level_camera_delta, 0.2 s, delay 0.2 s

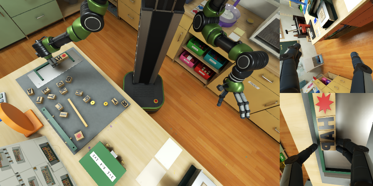R -533 831 586, -10 99 9, 70 14 -70, 47, tips 0 -32 146, 12 32 147, -12 32 147. L 494 568 193, 15 62 -77, -11 78 61, 126, tips 0 75 145, 12 -74 147, -12 -74 147. Base. Camera 869, 10 91 41, 99 -10 0

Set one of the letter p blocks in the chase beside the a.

R505492495500500500499t500500500i500498499m500499500 L500500500500500500500i500500500m500500500 B500500500
